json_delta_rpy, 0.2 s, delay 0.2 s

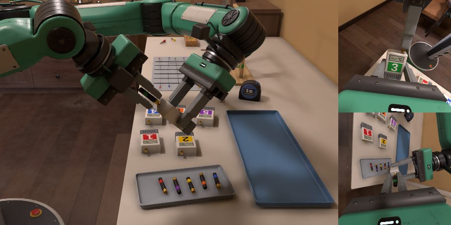R 613 346 234, 8 71 -70, 19 68 71, 16. L 633 393 192, -8 -70 -71, -99 11 0, 49. Camera 1109 35 506, -72 52 -46, 58 81 0

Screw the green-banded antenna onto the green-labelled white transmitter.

{"right": {"position": {"x": 0.3, "y": -0.7, "z": -0.5}, "rotation": {"roll": -4.0, "pitch": -15.3, "yaw": 17.0}, "grip": 0.00}, "left": {"grip": 0.36}}
